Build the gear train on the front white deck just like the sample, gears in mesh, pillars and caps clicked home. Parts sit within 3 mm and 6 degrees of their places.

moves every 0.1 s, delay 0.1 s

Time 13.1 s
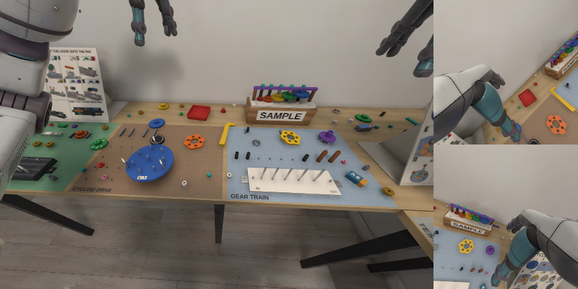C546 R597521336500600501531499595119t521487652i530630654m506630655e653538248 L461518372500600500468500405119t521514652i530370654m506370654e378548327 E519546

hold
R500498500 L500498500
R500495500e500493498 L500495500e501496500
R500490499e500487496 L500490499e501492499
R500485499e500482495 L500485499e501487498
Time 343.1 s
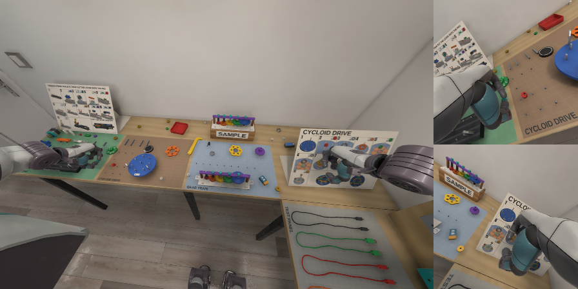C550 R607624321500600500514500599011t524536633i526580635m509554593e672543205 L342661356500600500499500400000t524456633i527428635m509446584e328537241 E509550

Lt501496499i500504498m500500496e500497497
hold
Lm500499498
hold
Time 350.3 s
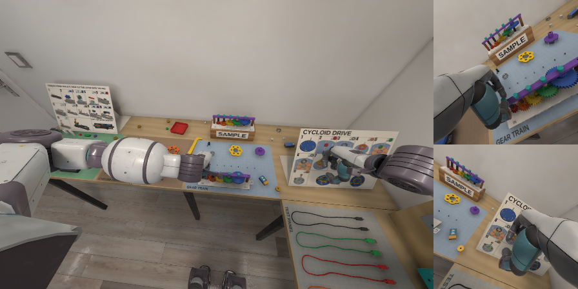C550 R607624322500600500514500599011t524536633i526580635m509554593e672543205 L488659340500600500489500401000t524456633i527427635m509444579e371583313 E509550

L499501500
L499501498e500498501
Le500498501
hold
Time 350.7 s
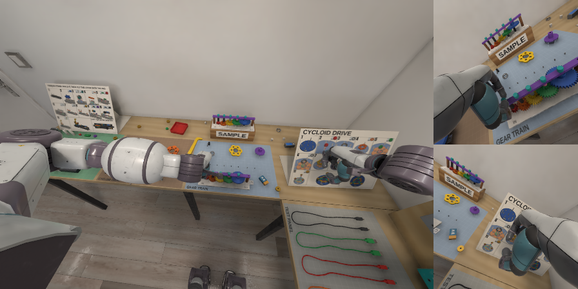C550 R607624322500600500514500599011t524536633i526580635m509554593e672543205 L488659340499600499489499401000t524456633i527428635m509444579e371583313 E509550

Lt501496499i501505498
L500501501t501498499i501503498
L500501504m500501502
hold
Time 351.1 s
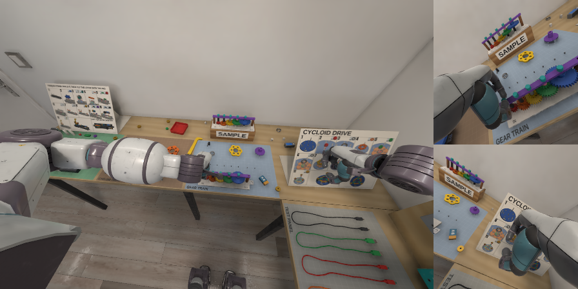C550 R607624322500600500514500599011t524536633i526580635m509554593e672543205 L488660340499600499489499401000t525457633i527428635m509444579e371583314 E509550

Lt500496498i500502499m500501503
L500501500t500494498i500502500m500500501
L500502499m500500499
Lt501493498i500503499
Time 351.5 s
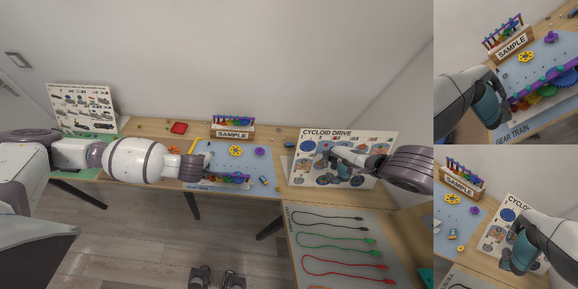C550 R607624322500600500514500599011t524536633i526580635m509554593e672543205 L488660340499600500489500401000t524457633i527429635m509445581e371583313 E509550

Lt501493497i500504498m500499498
Li501505498
hold
Lt501491496i501507497
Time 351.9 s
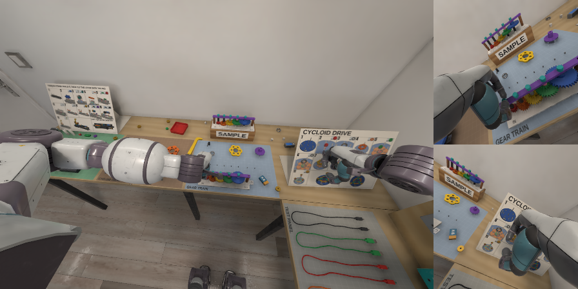C550 R607624322500600500514500599011t524536633i526580635m509554593e672543205 L488660340499600500489500401000t524457634i527428635m509444579e371583313 E509550

L500503500t502487494i502510495
L500505500t502485493i502512494
L499506500t502485492
L499507500500500500500m500500499
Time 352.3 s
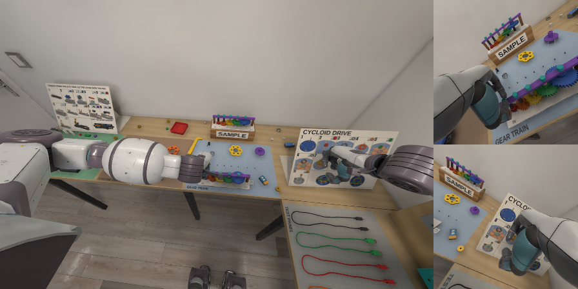C550 R607624322500600500514500599011t524536633i526580635m509554593e672543205 L488660340500600500489500401000t524457634i527429635m509444579e371583313 E509550

hold
hold
L499504500
L499502500
L500500500
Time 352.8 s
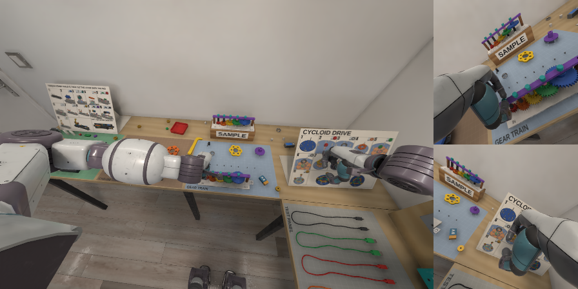C550 R607624322500600500514500599011t524536633i526580635m509554593e672543205 L488660340500600500489500401000t524457633i527429635m509444579e371584313 E509550

L500498500
hold
L499498500t502488494i502509496
Lt502487493
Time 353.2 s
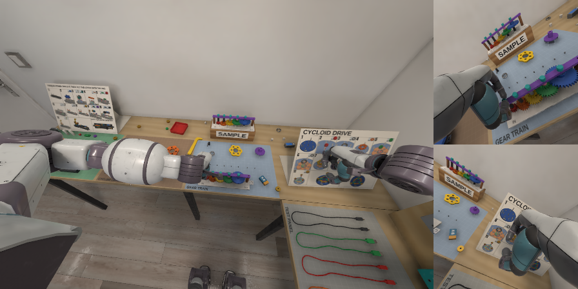C550 R607624322500600500514500599011t524536633i526580635m509554593e672543205 L488660340500600500489500401000t524457634i527429635m509444579e371583313 E509550

Lt502486492i502511494
Lt501489494i501509495
L500500501t500496498i500503498
Lt500501500i501500500
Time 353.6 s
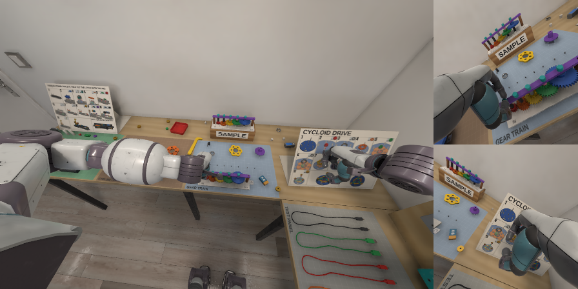C550 R607624322500600500514500599011t524536633i526580635m509554593e672543205 L488660340500600500489500401000t524456634i527429636m509444579e371583313 E509550

Li500499500
L500501500t500501500i500498500
Lt500501500
L500501500t500503500i500496500
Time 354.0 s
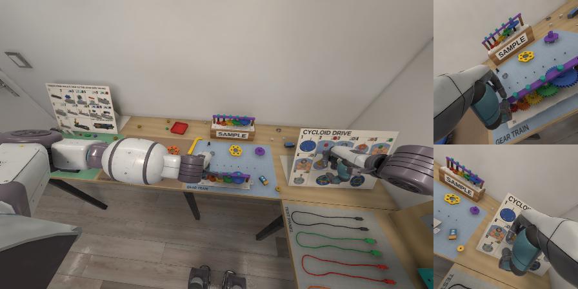C550 R607624322500600500514500599011t524536633i526580635m509554593e672543205 L488660340500600500489500401002t525458634i527427635m509444579e371584313 E509550

L500498500t500507500i499493500m500501504
L499495500t500512501i499491500m500502508
L497489501t500511501i499490500m500502509e496491501
L494482503t500509501i499491500m500500509e493486500
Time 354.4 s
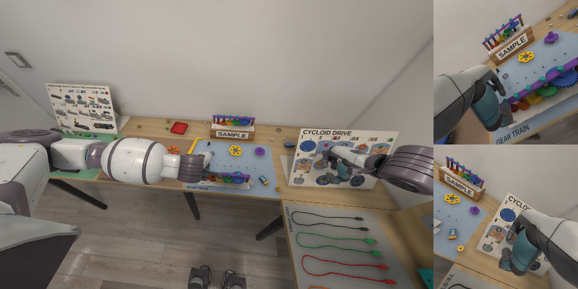C550 R607624322500600500514500599011t524536633i526580635m509554593e672543205 L487658340500600500489500401017t524469635i526417635m509446586e370582313 E509550

L487475506t500504499i499494500e486481496
L479471509m500500504e478477489
L469471513500499500500m500500502e471472481
L463471516e467469475
